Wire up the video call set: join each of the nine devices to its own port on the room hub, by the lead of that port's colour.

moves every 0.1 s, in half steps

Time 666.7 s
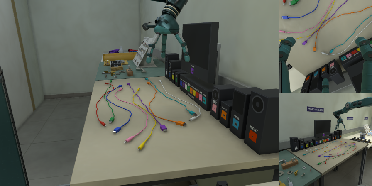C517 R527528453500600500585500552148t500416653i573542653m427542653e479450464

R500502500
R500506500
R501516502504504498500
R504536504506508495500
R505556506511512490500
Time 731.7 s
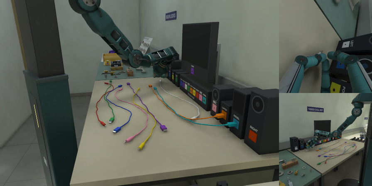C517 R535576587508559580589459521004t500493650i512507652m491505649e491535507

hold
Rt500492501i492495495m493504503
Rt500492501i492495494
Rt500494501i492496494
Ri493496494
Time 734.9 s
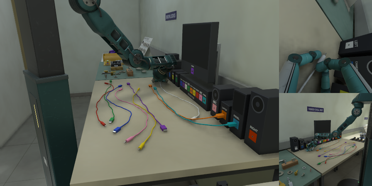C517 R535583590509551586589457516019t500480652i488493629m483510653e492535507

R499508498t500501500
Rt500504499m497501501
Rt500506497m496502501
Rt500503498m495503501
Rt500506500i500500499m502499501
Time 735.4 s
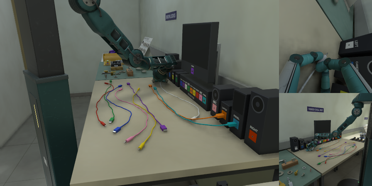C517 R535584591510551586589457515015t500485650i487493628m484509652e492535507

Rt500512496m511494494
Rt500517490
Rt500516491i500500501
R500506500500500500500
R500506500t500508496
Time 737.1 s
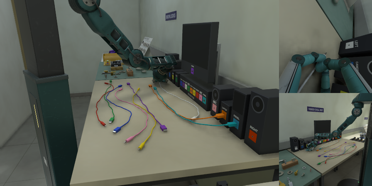C517 R535584591510550586589457515011t500491644i487493628m485509652e492535507

Rt500492501
Rt500492501i502501502m498501502
Rt500500499i501500501
Rt500504499m496502502
Rt500505500i499500499m495503502
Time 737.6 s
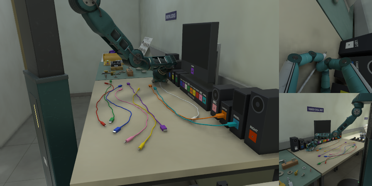C517 R535584590510550586589457515012t500486644i488493629m486508653e492535507

Rm494503502
Rm493504501
Rt500501501m493504501
Rm493504501
R499502498m493504502
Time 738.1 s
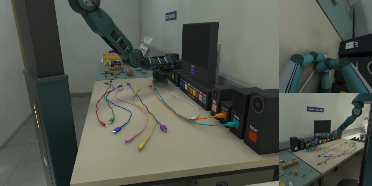C517 R535584591510550586589456515012t500490646i488493628m484509652e492535507

R501498497m493504503
R502498499m496503503
Rm500500502
Rm504498501
Rm507496499
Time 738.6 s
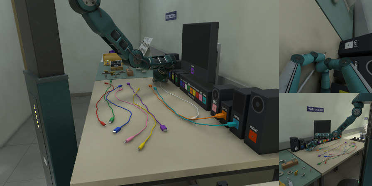C517 R535583590510551586589457516013t500490646i488493628m483510655e491535507

Rm509495496
Rm503498498
R500498496t500492507i525515522m497501500
R498488487498500501500m496502501
R499484485496500502500i523513518
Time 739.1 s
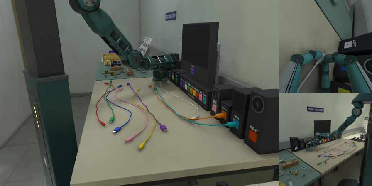C517 R535581589509552585589458516013t500483652i508505648m485509653e491536506

Rm499501500
R499500498i505503503
hold
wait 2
Rt500498500i496498501m498501500
Ri492495496
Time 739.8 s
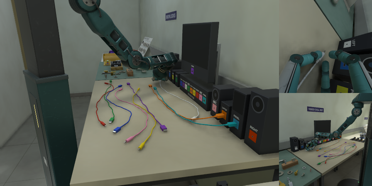C517 R535581588509552585589458516019t500481653i515509653m484509653e491537506

Ri492495496
Ri492495496
Ri492495495
Ri492495495
Ri492496495
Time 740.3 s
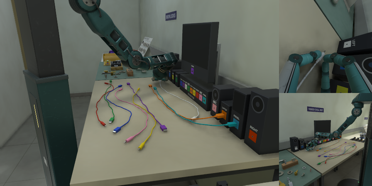C517 R535581588509552585589458516011t500480653i502501646m483510653e491537506

Ri492496494
Ri493496494
Ri494496494
Ri495497495
Ri497498496
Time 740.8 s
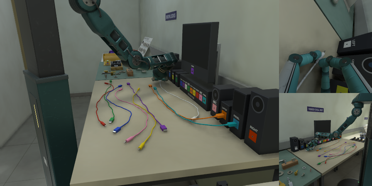C517 R535581588509552585589458516016t500480653i492496638m483510653e491537506

Ri498499497
R500506509499502498500i499499497
R500510518i499499497
R500514518i499499497
R502516513i499499497
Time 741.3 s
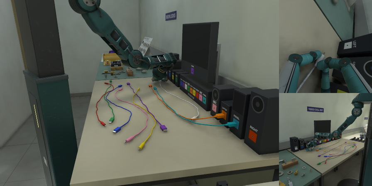C517 R535582591510552585589457516018t500480653i489494633m483510653e491536507

R502516504i499499497
R501510502i499499497
R500508500i499499497
Rt500500499i499499496
Rt500501499i499500498
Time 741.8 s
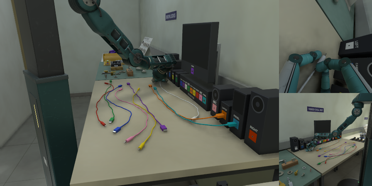C517 R535584592510552585589457515019t500481652i488493628m483510653e492535508

hold
Ri500500501
Ri500500502m498501501
Rt500502499i501500503m497502501
Rt500503498m496502501
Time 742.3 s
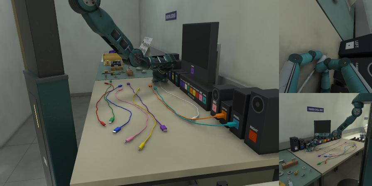C517 R535584592511552585589457515017t500482651i487493628m484509652e492535508

Rm495503501
Rt500502498m495503502
Ri501500500
Ri500500499
Ri500500498m496502502
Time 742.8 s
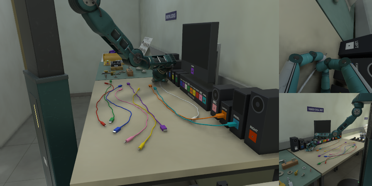C517 R535584592511552585589457516016t500485649i488493629m483510652e492535508

Rt500501499m497502502
hold
Rt500502498i500500501m497502502
Ri500500501
hold
